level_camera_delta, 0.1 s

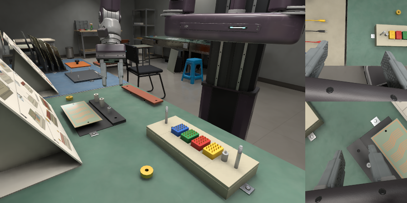R -130 185 592, 8 88 -47, -99 1 -15, 42. L 392 -28 263, -51 82 -28, -47 0 88, 94. Base. Camera 324, 1 39 92, 100 -2 0

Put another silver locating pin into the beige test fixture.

R479531517502504501500 L500500500500500500500 B500500500
